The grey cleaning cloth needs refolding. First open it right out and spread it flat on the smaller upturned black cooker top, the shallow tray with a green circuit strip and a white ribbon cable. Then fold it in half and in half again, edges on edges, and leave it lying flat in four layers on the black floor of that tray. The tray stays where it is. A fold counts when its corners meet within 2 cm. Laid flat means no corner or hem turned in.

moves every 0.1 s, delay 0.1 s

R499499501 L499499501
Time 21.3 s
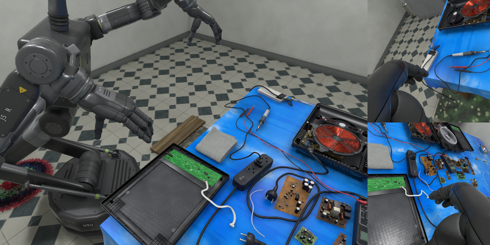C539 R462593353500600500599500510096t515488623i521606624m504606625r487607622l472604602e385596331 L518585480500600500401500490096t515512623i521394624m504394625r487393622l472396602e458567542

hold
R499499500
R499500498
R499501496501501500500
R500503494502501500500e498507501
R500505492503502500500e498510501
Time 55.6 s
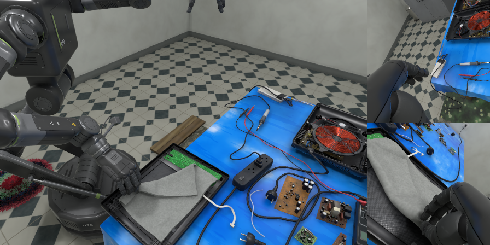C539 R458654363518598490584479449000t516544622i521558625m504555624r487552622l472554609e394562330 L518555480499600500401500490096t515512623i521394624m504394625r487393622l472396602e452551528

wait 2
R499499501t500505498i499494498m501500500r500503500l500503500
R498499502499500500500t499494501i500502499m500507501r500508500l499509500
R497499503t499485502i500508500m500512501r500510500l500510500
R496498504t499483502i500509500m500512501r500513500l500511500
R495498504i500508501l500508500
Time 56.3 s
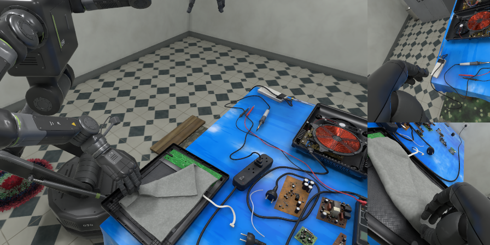C539 R458654363518598489584479450013t515535623i521562625m504563625r487560622l472563609e394563330 L518555480499600500401500490096t515512623i521394624m504394625r487393622l472396602e452551528

R494497504m500502500l500506500
R494496504i500501500
R495494504
R498487503501502501500
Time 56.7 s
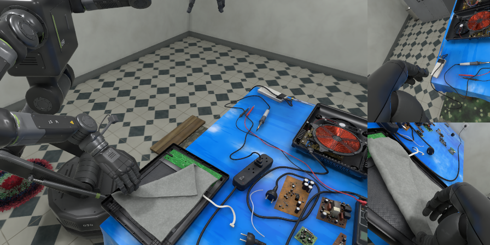C539 R456653364518598489584479450026t515526624i521567625m504567625r487568622l472570609e394562330 L518555480499600500401500490096t515512623i521394624m504394625r487393622l472396602e452551528

R502479502502504503500
R512477501502505503500
R523482501503505504500
R538491499503505504500
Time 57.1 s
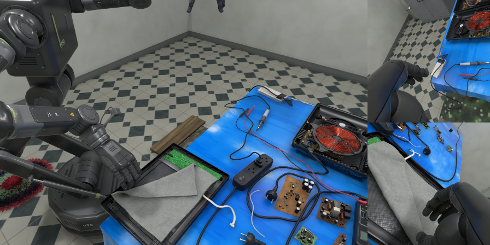C539 R458647365514599490582483445026t515526624i521567625m504567625r487568622l472570609e393559330 L518555480500600500401500490096t515512623i521394624m504394625r487393622l472396602e452551528

R550498498503505503500
R557503497502505503500e527530509
R559505498502505503500e532530512
R559504498502506503500
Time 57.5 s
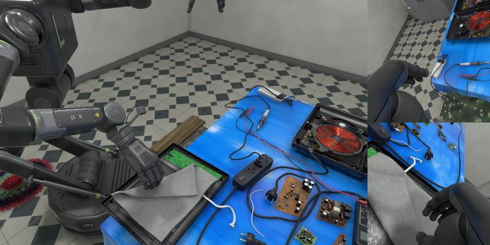C539 R476647364509599493579489439026t515526624i521567625m504567625r487568622l472570609e399567331 L518555480500600500401500490096t515512623i521394624m504394625r487393622l472396602e452551528

R556504498502506503500
R549507498502506502500
R538511498502505502500
R525517498502505502500
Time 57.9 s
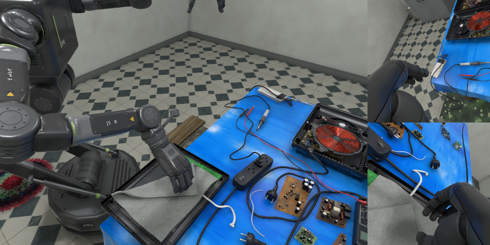C539 R495649363504600496575494434026t515526624i521567625m504567625r487568622l472570609e412577338 L518555480499600500401500490096t515512623i521394624m504394625r487393622l472396602e452551528

R515520499502505502500
R506516500
hold
R499500500
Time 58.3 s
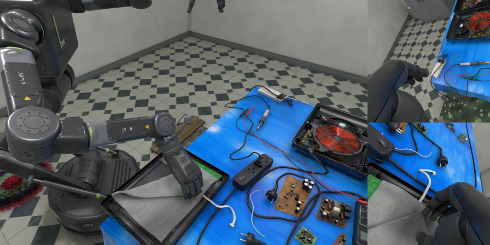C539 R503657363501600499571498430026t515526624i521567625m504567625r487568622l472570609e418584343 L518555480499600500401499490096t515512623i521394624m504394625r487393622l472396602e452551528

hold
hold
R500504503500501500500
R501508506
R500509506
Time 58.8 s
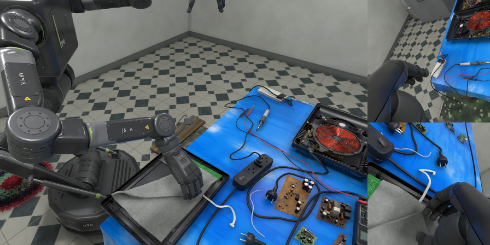C539 R503657363501600498571498430026t515526624i521567625m504567625r487568622l472570609e418584343 L518555480499600500401500490096t515512623i521394624m504394625r487393622l472396602e452551528

R500505503
R499503501
R499502501r500499500l500498500
Rt500505500i500498500m500499500r500495500l500494500
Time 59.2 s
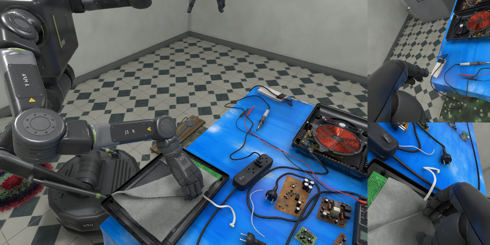C539 R503660364501600499570498429026t515526624i521567625m504567625r487568622l472570609e419586345 L518555480499600500401499490096t515512623i521394624m504394625r487393622l472396602e452551528

Rt500507499i500497500
Rm500498500
Ri500497499r500497500l501498500
Rt500501500m500498500l501498500
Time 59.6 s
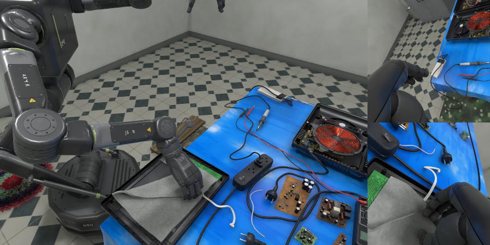C539 R503661364501600499570498429020t515531623i521565625m504566625r487563622l472565609e420586345 L518555480499600500401500490096t515512623i521394624m504394625r487393622l472396602e452551528

Ri500499500r500498500
R499499501t501505499i500498500m500498500
R500500501t501511497i500494499m500496499r500499500l500499500
Rt501513496i500493498m500496499r500499500l500499500
R500499501t501510497i500494498m500496499r500498500l500498500
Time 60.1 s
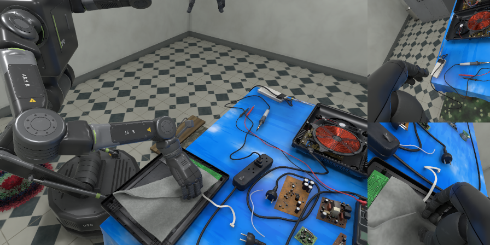C539 R503661364501600499570498429011t516536622i521562624m504563625r487560622l473563609e420586345 L518555480499600500401500490096t515512623i521394624m504394625r487393622l472396602e452551528

R499497501t501507498i500495499m500497499r500498500l500498500
R499496501r500498500l500498500
R499495501t501506498i499494499m500497500r500498500l500498500
R499495501t501507498
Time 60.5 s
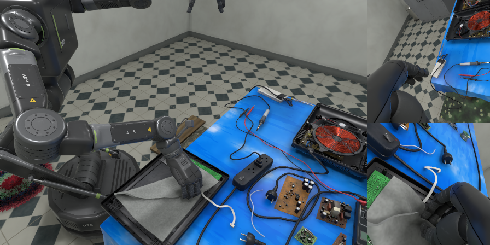C539 R503661364501600499570498429003t516541621i521559624m504560624r487558622l473560609e420586345 L518555480499600500401499490096t515512623i521394624m504394625r487393622l472396602e452551528

R499495501i499494498r500498500l500498500
R499496500t501508497i500493498m500497499r500498500l500498500
R500496500t501508497r500498500
R500496500m500497499
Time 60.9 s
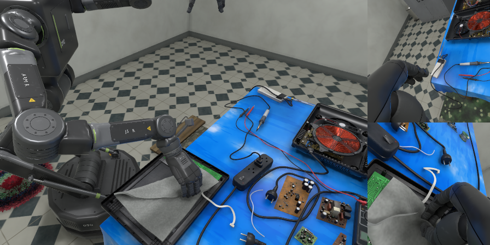C539 R503659364501600499570498429002t516542622i521559625m504558624r487556622l473558609e419586345 L518555480499600500401499490096t515512623i521394624m504394625r487393622l472396602e452551528

R499494501t501509497l500499500
R499491501i499492498m500497499r500499500
R499485501
R499481501r500499500l500499500
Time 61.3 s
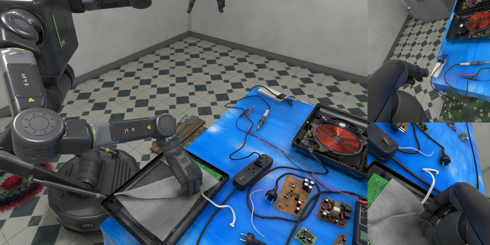C539 R503658364501600499570498429002t516542622i521559625m504558624r487555622l472557609e419585344 L518555480499600500401499490096t515512623i521394624m504394625r487393622l472396602e452551528

R499483501t501510497i500491497m500496499r500499500
Rr500499500l500499500
Rt501511496r500499500l500499500
Rr500499500l500499500
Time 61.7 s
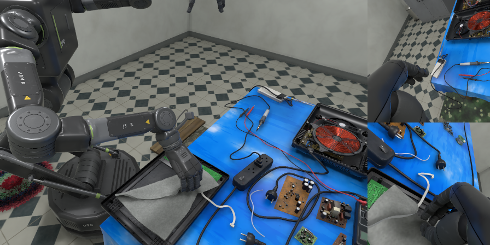C539 R503653364501600499570498429001t516542622i521558625m504557625r487554622l472556609e419583343 L518555480499600500401500490096t515512623i521394624m504394625r487393622l472396602e452551528

Rt501511496i499490497m501496498r500499500l500499500
R499501500
R500507500r500499500
R500513499l500499500e503502503
R500516499m500495498
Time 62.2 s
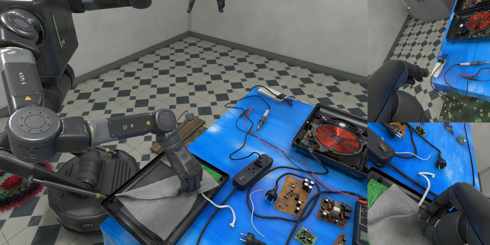C539 R503655364501600499570498429001t516541623i521558626m504557625r487552622l472554609e419584343 L518555480499600500401500490096t515512623i521394624m504394625r487393622l472396602e452551528

R500513498
R499508500
R499502500t501512495
hold
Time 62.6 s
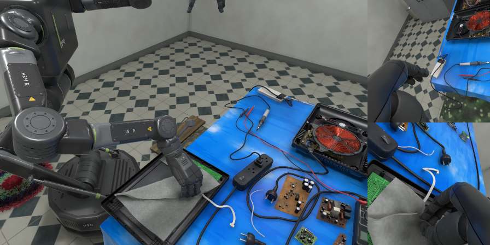C539 R504660364501600499570498429001t516541623i521558626m504556625r487552622l472554609e420585345 L518555480499600500401499490096t515512623i521394624m504394625r487393622l472396602e452551528

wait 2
R499497501
R499496501500499500500t501507497i500493497m500498499r500502500l500503500
Rt500496500i500501499m500505500r500508500l500506500
R500496501t499487502i500508500m500510501r500510500l500512500
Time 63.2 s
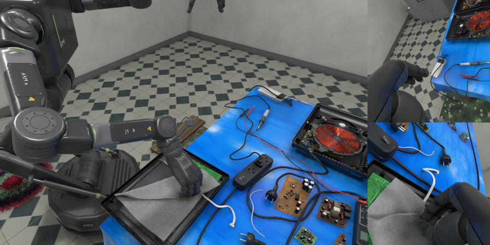C539 R504659364501600499571498429001t516541622i521558625m504557625r487553622l472555609e420585345 L518555480499600500401499490096t515512623i521394624m504394625r487393622l472396602e452551528

Rt499485502i500509500m500510500r500513500l499512500
R499496501t500488501i500508500l500510500
R499495501r500506500
R499494500t500499500i500501500
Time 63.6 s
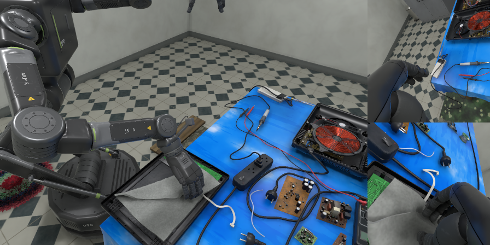C539 R504658364501600499571498430025t515527624i521567625m504567625r487567622l472568609e420585344 L518555480499600500401499490096t515512623i521394624m504394625r487393622l472396602e452551528

R499493500
R499494500
hold
hold
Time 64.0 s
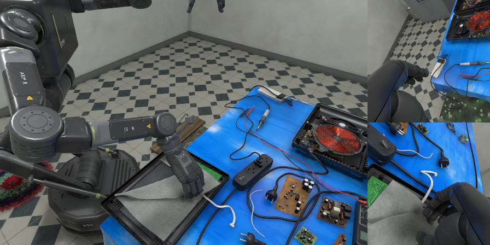C539 R504656364501600499571498430026t515526624i521567625m504567625r487568622l472570609e419584344 L518555480499600500401500490096t515512623i521394624m504394625r487393622l472396602e452551528

hold
R489498503500506499500
R480498505500511499500
R475499507500514500500
R478500506500513500500
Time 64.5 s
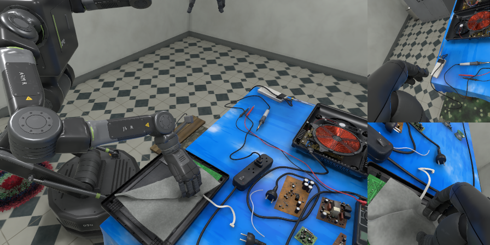C539 R501656364502600499566498425026t515526624i521567625m504567625r487568622l472570609e418584343 L518555480499600500401499490096t515512623i521394624m504394625r487393622l472396602e452551528

R483504505500510500500
R489507503500507500500
R494507502
R497506501
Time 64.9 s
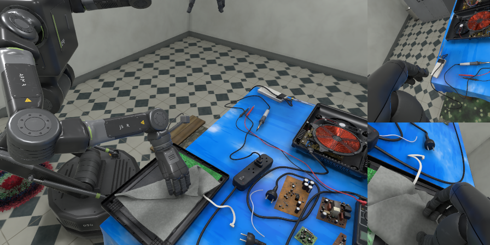C539 R494658366502600499555498417026t515526624i521567625m504567625r487568622l472570609e418586344 L518555480499600500401499490096t515512623i521394624m504394625r487393622l472396602e452551528

R499504501
R499503501
R499501501
hold
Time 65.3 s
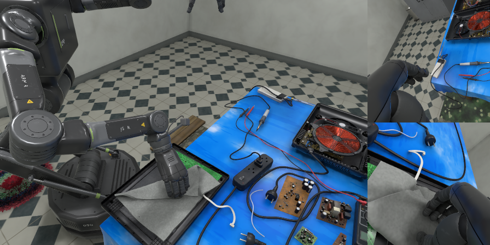C539 R494660366501600499554498416026t515526624i521567625m504567625r487568622l472570609e418587344 L518555480499600500401500490096t515512623i521394624m504394625r487393622l472396602e452551528

hold
R500500501t500502500i500498500m500498500r500497500l500497500
Rt500505500i500496500m500496500r500495500l500495500
Ri500496500r500495500l500494500
R500498501t500504500i500495500m500496500r500495500l501494500
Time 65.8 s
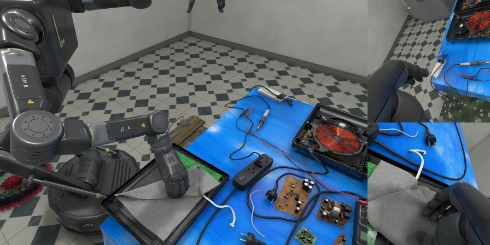C539 R494661366501600499554498416023t515528624i521566625m504566625r487566622l472567609e418587344 L518555480499600500401500490096t515512623i521394624m504394625r487393622l472396602e452551528

R500497501t500504500i500495500m500496500r500495500l501494500
Rt500504500i500495500m500496500r500495500l500494500
R499496501t500504500i500495500m500496500r500494500l500494500
R499495500t500505500i500495500m500496500r500494500l500494500
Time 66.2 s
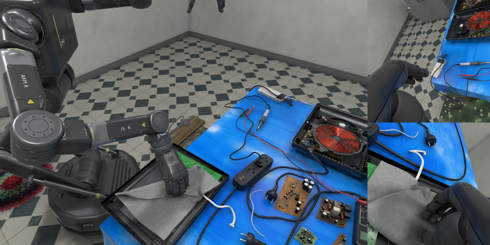C539 R494660366501600499554498416013t515533624i521560625m504561625r487559622l473559610e418587344 L518555480499600500401499490096t515512623i521394624m504394625r487393622l472396602e452551528

R499495500t500505500i500494500m500496500r500494500l500494500
R499495501t500505500i500494500m500495500r500494500l500494500
R499496501t500506499i500493499m500495500r500494500l500495500
R499495501t500507499i500492498m500495500r500495500
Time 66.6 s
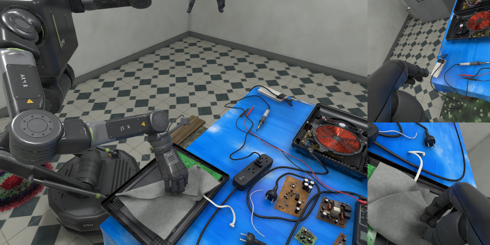C539 R494659366501600499554498416005t515536625i521555626m504556625r487552622l472552610e418586344 L518555480499600500401499490096t515512623i521394624m504394625r487393622l472396602e452551528

R499494501i500492498m500494500
R499491501t500504499i500497499m500494499
R499485500m500493499
R499481500t501514497i499494498m501496498
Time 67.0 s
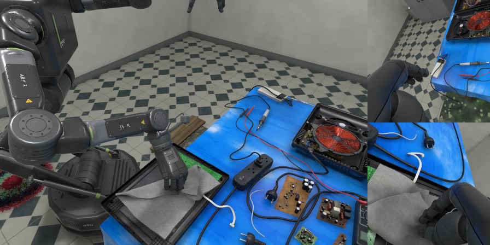C539 R494657367501600499554498416002t515535626i522552626m504552627r487548622l472549610e418586344 L518555480499600500401500490096t515512623i521394624m504394625r487393622l472396602e452551528

R499485501t501521494i499492497m501496497
Rt502527491i499489496m501495496
hold
Rm500494497
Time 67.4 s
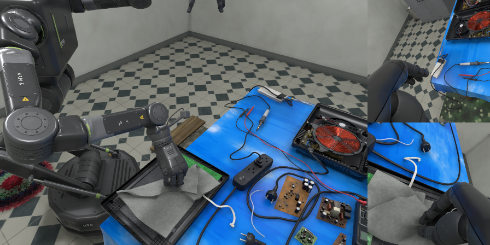C539 R494653366501600499554498416001t515536626i522551626m504551626r487547622l472549610e417584343 L518555480499600500401500490096t515512623i521394624m504394625r487393622l472396602e452551528

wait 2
R498503500
R496508500
R495513500
R495513500
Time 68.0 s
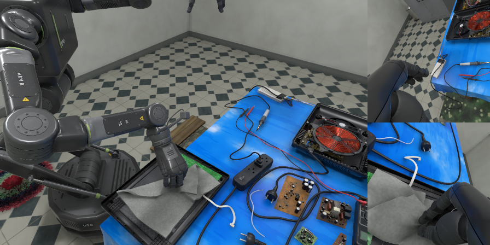C539 R493654366501600499554498416000t515536626i522551626m504551625r487547622l472549610e417584343 L518555480499600500401500490096t515512623i521394624m504394625r487393622l472396602e452551528

R496511500
R497507500
R498505501
R498504501
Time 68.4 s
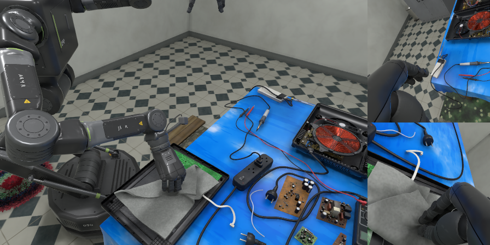C539 R492659366501600499554498416000t515536626i522551626m504551625r487547622l472549610e417586343 L518555480499600500401500490096t515512623i521394624m504394625r487393622l472396602e452551528

hold
hold
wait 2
Rt501517494i498495498m500500499r500505500l499505500
Rt500502497i499509501m500510500r500510500l498513501
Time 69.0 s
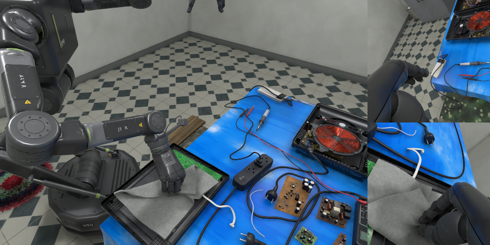C539 R492660366501600499554498416000t515536626i522551626m504551625r487547622l472549610e416587343 L518555480499600500401500490096t515512623i521394624m504394625r487393622l472396602e452551528

Rt500491498i499515501m500517501r499518500l499519501
R499499500t500489498i500517500m501516500r500514500l501516500
Ri500516498m500509500r501508499
Rt500495500i500511496r501505500l502504499
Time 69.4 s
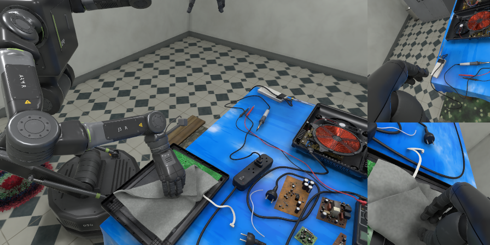C539 R492660366501600499554498416018t515530624i521562627m504565626r487563622l471566611e416587343 L518555480499600500401499490096t515512623i521394624m504394625r487393622l472396602e452551528

hold
Ri500499500r500503500
R499496501t500504500i500500502m500499500r500498500l500497500
R499493501t501509498i500497501m500498499e502494498
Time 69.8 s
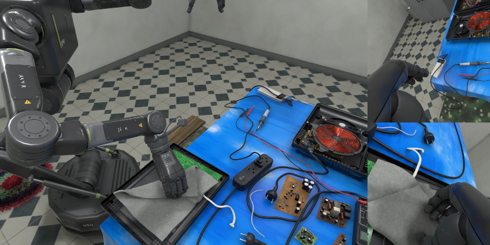C539 R492660366501600499554498416029t515526624i521572624m504568625r488568622l473570610e416587343 L518555480499600500401500490096t515512623i521394624m504394625r487393622l472396602e452551528

R500489501t501515497i500494499m500496499
R501486500500499500500
R504482499500496501500t499492502i500499501m500502501r500503500l500503500
R507480498500493501500
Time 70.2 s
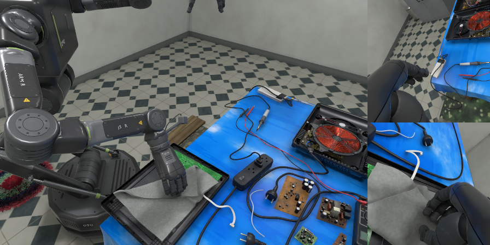C539 R492657366501600499555498416012t516539621i521567624m504564624r488565622l473567610e417584343 L518555480499600500401499490096t515512623i521394624m504394625r487393622l472396602e452551528

R506485499
R502492500500497500500
hold
hold
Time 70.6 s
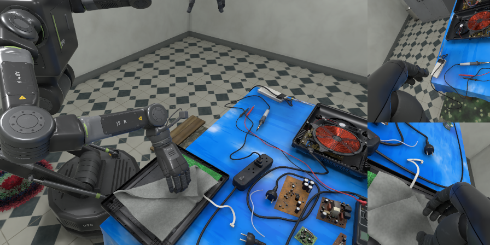C539 R494652365500600499560499420026t515527624i521568626m504567625r488568622l473570610e416582341 L518555480499600500401500490096t515512623i521394624m504394625r487393622l472396602e452551528

hold
R509502500500496500500
R518505499500492499500
R521508499500491499500
R517509499500492499500
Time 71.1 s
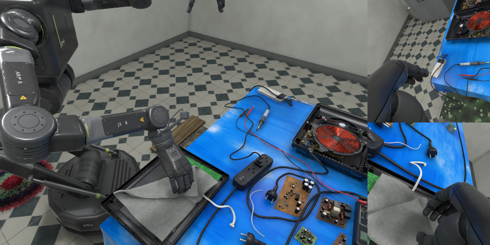C539 R497653365501600499564499423027t515526624i521568626m504568625r488568622l473570610e417583342 L518555480500600500401500490096t515512623i521394624m504394625r487393622l472396602e452551528

R511511499500494500500
R506511500500495500500
R502510501
R500506501
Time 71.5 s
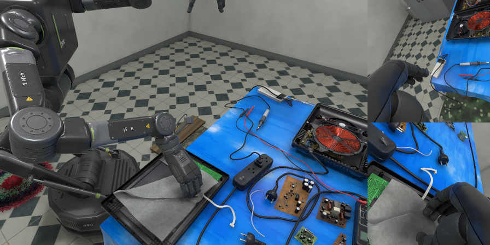C539 R502658364501600499570499429027t515526624i521568626m504568625r488568622l473570610e419585344 L518555480499600500401500490096t515512623i521394624m504394625r487393622l472396602e452551528

R499504500
R499503500
hold
hold
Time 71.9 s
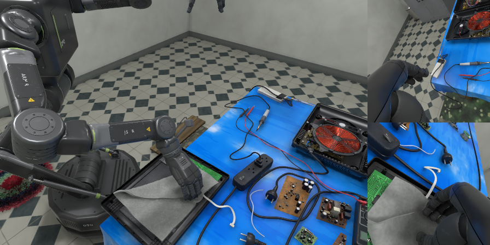C539 R503660364501600499571499429027t515526624i521568626m504568625r488568622l473570610e419586344 L518555480499600500401500490096t515512623i521394624m504394625r487393622l472396602e452551528

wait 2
R500499501t500505500i500494500m500495500r500495500l500495500
hold
R500498502t500505500i500494500m500495500r500495500l500495499
Rt500505500i500494500m500494500r500495500l500494499
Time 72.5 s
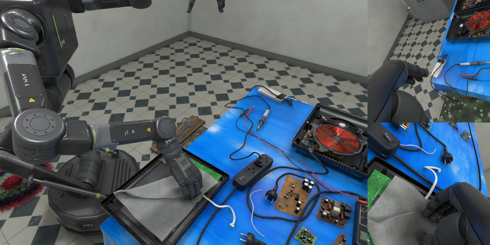C539 R503661364501600499571499429020t515529624i521564626m504564626r488565622l472567610e419586345 L518555480499600500401500490096t515512623i521394624m504394625r487393622l472396602e452551528

R499497502i500494500r500495500l500494500
R499496501t500505500i500493500m500494500r500495500
R499495500t500505500i500493500m500494500r500494500l500495500
R499495500t500505500i500493500m500494500r500494500l500495500
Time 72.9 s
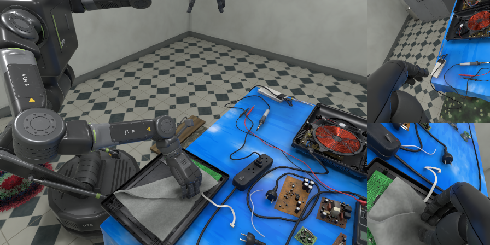C539 R503660365501600499571499429009t515534625i521558626m504558626r488559622l472560609e419586345 L518555480499600500401499490096t515512623i521394624m504394625r487393622l472396602e452551528

R499495500t500506500i500492499m500494500r500494500l500495500
Rt500507499i500492498m500493499r500494500l500495500
R499496501t500509499m500493499r500494500l500494500
R499496501t501510497i500494498m501496498l500495500
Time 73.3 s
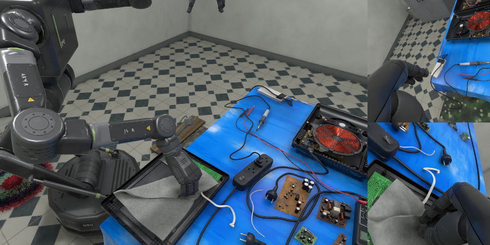C539 R503659365501600499571499429002t515535626i521552626m503552627r488552622l472554609e419585344 L518555480499600500401500490096t515512623i521394624m504394625r487393622l472396602e452551528

R499494501t501518494i499490496m501495497r500497499
R499492500t502524491i498486494m501494496
R500488501t502524491
R500486501
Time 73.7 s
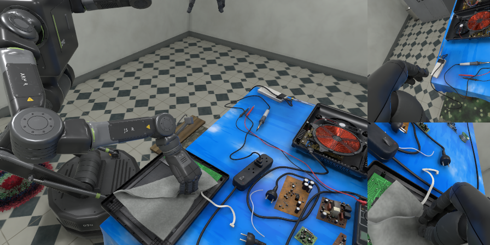C539 R503657365501600499571499429000t515536626i522552626m504551626r488547621l472549609e419585344 L518555480499600500401499490096t515512623i521394624m504394625r487393622l472396602e452551528

R499489501
hold
hold
R499498501
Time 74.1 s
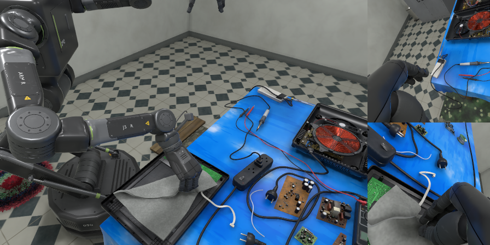C539 R503654365501600499571499429000t514536626i521552626m503551626r488547621l472549609e419583343 L518555480499600500401499490096t515512623i521394624m504394625r487393622l472396602e452551528

hold
R499501500
R499507499
R499512498
R498513498
R498510499499500499500
